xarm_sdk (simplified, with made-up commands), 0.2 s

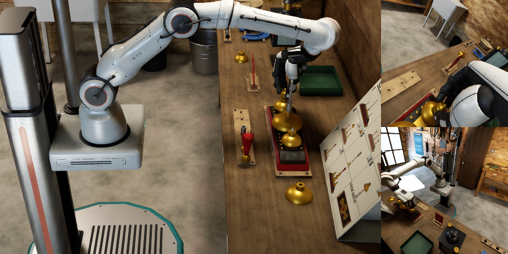R 670 73 134, -2 -2 -100, -31 95 -2, 17, tips 21 48 176, 33 86 178, 9 87 177, -14 61 80, -31 59 72. Base. Camera 326 -1452 1040, 1 82 -57, 100 -2 -1
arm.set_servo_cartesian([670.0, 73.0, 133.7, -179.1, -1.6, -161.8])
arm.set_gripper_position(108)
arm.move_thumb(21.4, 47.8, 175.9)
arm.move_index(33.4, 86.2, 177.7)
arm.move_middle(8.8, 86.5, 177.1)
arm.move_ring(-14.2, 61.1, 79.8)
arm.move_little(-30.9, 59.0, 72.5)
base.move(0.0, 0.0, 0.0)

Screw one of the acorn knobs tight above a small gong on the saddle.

arm.set_servo_cartesian([671.0, 73.3, 132.7, -179.1, -1.6, -164.3])
arm.set_gripper_position(15)
arm.move_thumb(23.3, 64.2, 170.6)
arm.move_index(32.5, 78.8, 174.9)
arm.move_middle(8.2, 79.5, 173.9)
arm.move_ring(-14.6, 60.8, 79.8)
arm.move_little(-30.1, 58.5, 73.0)
base.move(0.0, 0.1, 0.0)
